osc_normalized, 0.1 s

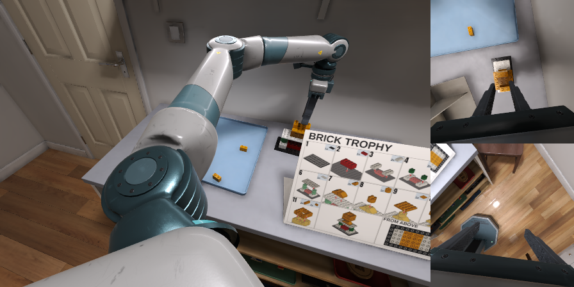R 441 -280 246, 0 0 -100, 0 -100 0, 128. L 660 532 167, 0 0 -100, 72 69 1, 39. Base. Head 68 41. Camera 88 78 592, 28 70 -66, 93 -38 0

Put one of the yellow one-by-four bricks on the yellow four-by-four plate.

[0.000, 0.000, 0.000, 0.000, 0.000, 0.000, -1.00, -0.113, 0.076, -0.028, -0.012, 0.002, 0.012, 0.38, 0.000, 0.000, 0.000, 0.000, 0.000]
